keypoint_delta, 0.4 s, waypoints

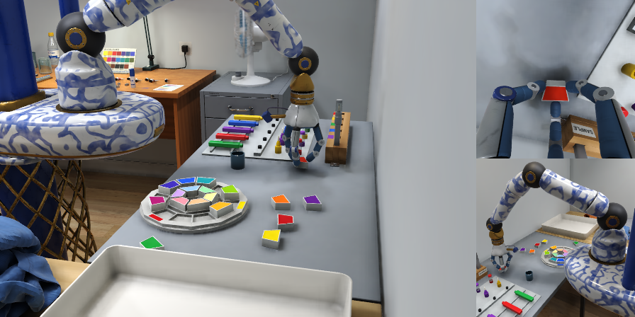R 158 440 1186, 0 100 0, 40 0 92, 35, tips 0 -26 146, 22 14 146, -22 12 145. Base. Camera 1253, 0 35 94, 100 1 0

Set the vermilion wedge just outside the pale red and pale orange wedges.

R460460460497500519503500481t500502499i497497499m500500500 B500500500
